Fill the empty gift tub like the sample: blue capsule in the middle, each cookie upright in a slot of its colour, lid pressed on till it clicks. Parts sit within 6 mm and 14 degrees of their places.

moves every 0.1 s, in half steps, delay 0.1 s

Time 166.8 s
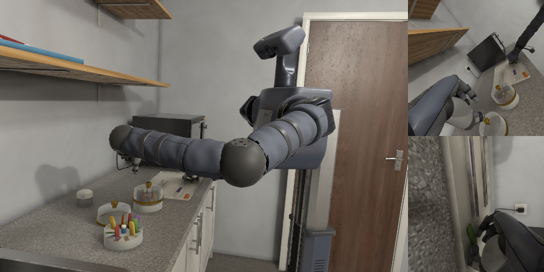C508 R481616618479574564403495474007t517530606i518561608m506544572r490540563l479539557e588552607 L443558461492587548515549414009t515470625i515437626m507456574r490460566l478461560e515531377

R500478500t500502499i500495498m500500497l500501498 L500500500
R499468496t499501499i500496498m500500497r499501498l500501498
R495462476497500499500
R486458450491500499500i501496498
R476456419481502495500e462492524
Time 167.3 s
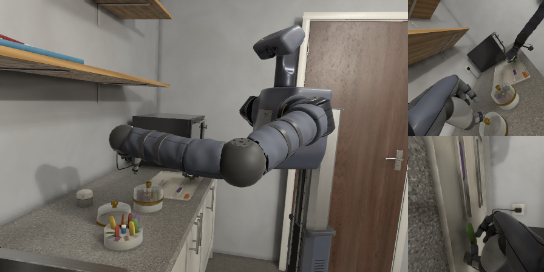C508 R481610616480575563403495474007t518531607i518561608m506544567r490541560l478540555e588549609 L443558461492587548515549414009t515470625i515437626m507456574r490460566l478461560e515531377

R471458395471502492500e441496530
R469464385467502492500
R468468383466502490500
R468470383466502490500
R468472383466502490500
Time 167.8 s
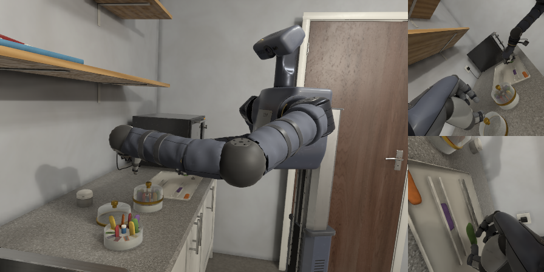C508 R474600588486589542403495477007t517531607i518561608m506544567r490541560l478541555e573551615 L442558461492587548515549414009t515470625i515437626m507456574r490460566l478461560e515531377

R468474383465500493500
R466474384465500493500t499502499
R466476384464502491500i501495498r500501499l501500499
R466478384464502491500m500501499 L501500504
R468478383465502493500 L507504523
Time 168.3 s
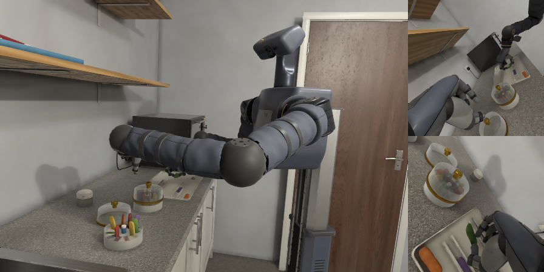C508 R465594556494599512402497480007t517531607i518561608m506544567r490541560l478541555e549564609 L443558461492587548515549414009t515470625i515437626m507456574r490460566l478461560e515531377

R467478382465502493500t500502498i501495497r500501499l500500499 L516508545
R468480383465502493500m500500499 L525512572
R467480386465500493500 L528514592498500501500e477500524
R469482392467500492500 L530516602e473496528
R473484401469502493500 L531516599e470498534
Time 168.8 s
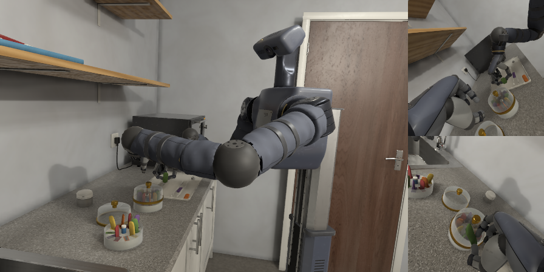C508 R457588523502598480402498482007t517531607i518561608m506545566r490542559l478541553e530578588 L447561476492588548515548414009t515470625i515437626m507456574r490460566l478461560e512532381

R479488420476502494500i500496498 L527512582e475498529
R485492441483502496500t499501498m500500501 L519506559
R492496469491500499500r500499501l500500501 L512504530
R498498490m500499502 L506502509
R502500499498500501500t500501499
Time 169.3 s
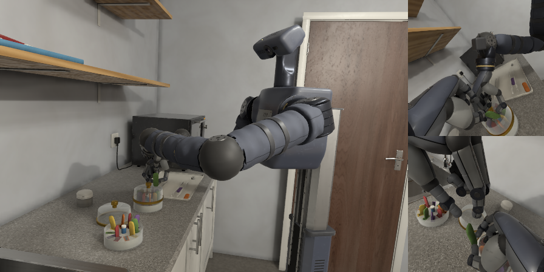C508 R451586503506592462401500483007t517530606i518561608m506544566r490542559l478541553e523583573 L453564495492588547515548414009t515470625i515437626m507456574r490460566l478461560e506531388

L500500500
R501500502 L498504501
L493524503504494494500
L490544506507488491500
L492544507503490492500
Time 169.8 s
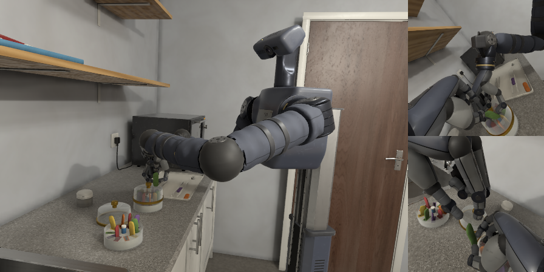C508 R452585503506592461401500483007t517530606i518561608m506543567r490541560l478541554e523583573 L452566495492587548517549414009t515470625i515437626m507456574r490460566l478461560e506533388

L497532510501496497500
L499518509
L500512506t500495500i501507500
L499504503t500494500
Li501508499
